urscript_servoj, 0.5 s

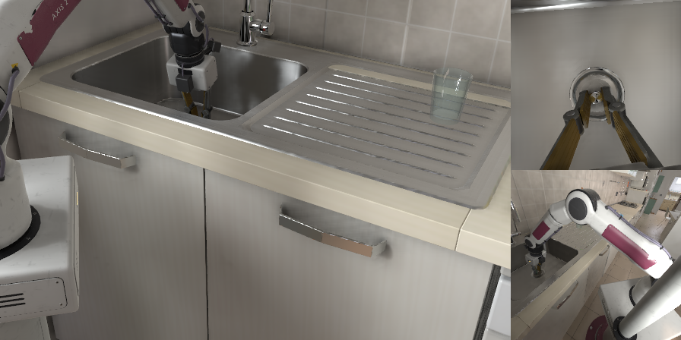R joints -54 59 76 0 31 0, 425 554 747, 14 19 -97, 81 -59 0, 19. Camera 213 -763 1389, 22 84 -50, 97 -24 2
servoj([-0.9396, 1.0250, 1.3337, -0.0042, 0.5436, 0.0019])
rq_move(221)

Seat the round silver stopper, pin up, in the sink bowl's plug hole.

servoj([-0.9395, 1.0233, 1.3342, -0.0043, 0.5449, 0.0019])
rq_move(166)
